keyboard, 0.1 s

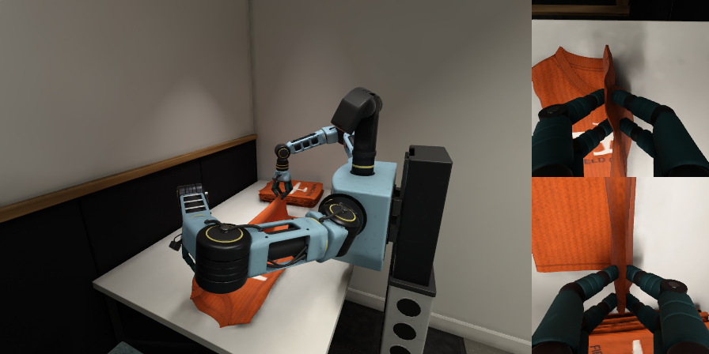R 67 484 1192, -1 100 0, -88 -1 47, 0, tips 19 -6 131, 19 10 131, -19 8 130, -19 -8 130. L -211 485 662, 0 100 0, -89 0 46, 1, tips 18 -2 128, 19 -19 129, -19 -11 128, -19 6 127. Base. Camera 606, -1 31 95, 100 3 0

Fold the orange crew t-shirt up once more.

R> d9 r10 s5 L> d9 r10 s5 x1
